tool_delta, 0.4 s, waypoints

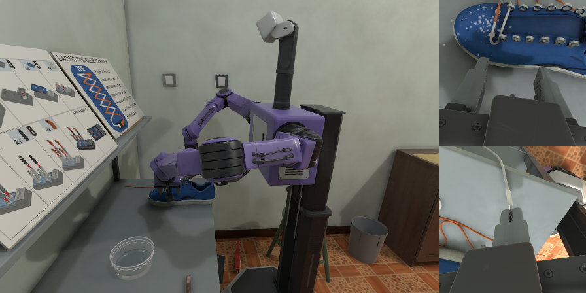R -133 511 1123, 2 100 -3, 82 0 57, 2. L -194 474 852, -7 79 61, 99 0 11, 60. Base. Camera 567, 1 31 95, 100 -2 0

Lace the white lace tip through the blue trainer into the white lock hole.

R464464541503496543498 L500500500499500500500 B500500500
